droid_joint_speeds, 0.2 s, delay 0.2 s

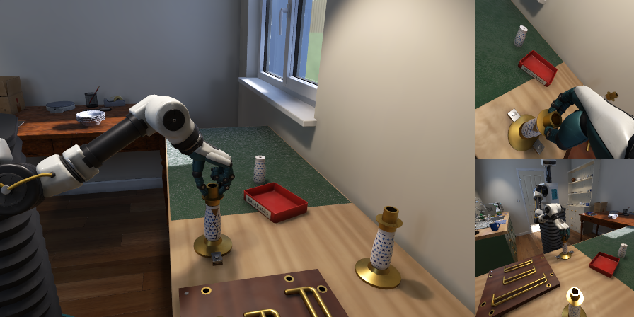R joints 23 24 96 24 -81 1, 545 -366 164, 0 0 -100, 100 2 0, 22, tips 16 29 124, 24 66 125, 6 65 125, -10 41 58, -22 41 52. Torso joints 413. Base. Camera 242 -1007 526, 47 80 -37, 87 -49 2

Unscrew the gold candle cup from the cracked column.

[0.68, 0.01, -1.01, 0.87, -0.73, -2.09, 0.93, -0.001, -0.005, 0.000, 0.000, 0.000, 0.000, 0.000, 0.000, 0.000, -0.002, 0.005, -0.004, 0.000, 0.000, 0.000, 0.000, 0.000, 0.000, 0.00]
